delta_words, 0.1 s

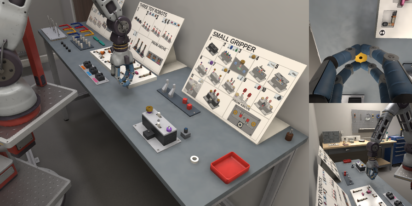R -137 552 976, 0 100 0, 81 0 58, 0, tips 18 -4 147, 18 7 147, -18 5 147, -18 -6 147. Camera 619, 0 56 83, 100 0 0

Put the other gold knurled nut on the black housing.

R right 25 up 20 near 44 ccw 16t500510495i500486494m500485493r500515493
